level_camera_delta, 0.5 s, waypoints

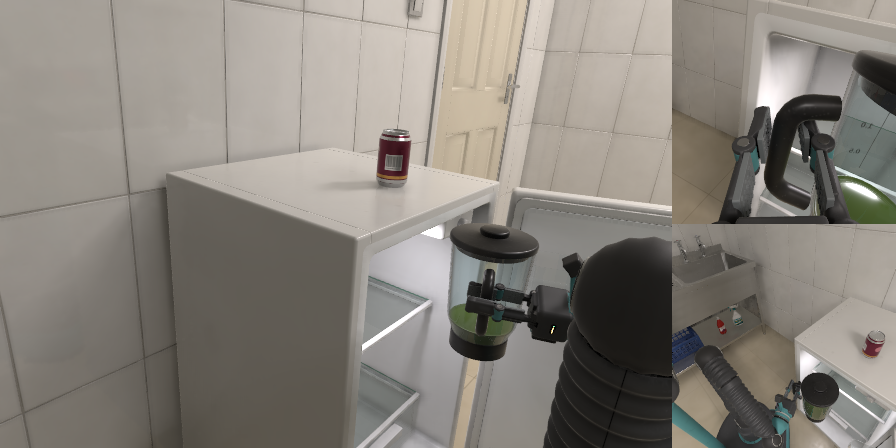R 242 341 660, -96 -2 30, 29 -23 93, 24. Camera 1095, 2 33 94, 100 -6 0

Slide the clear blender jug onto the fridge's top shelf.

R425564552503486497476
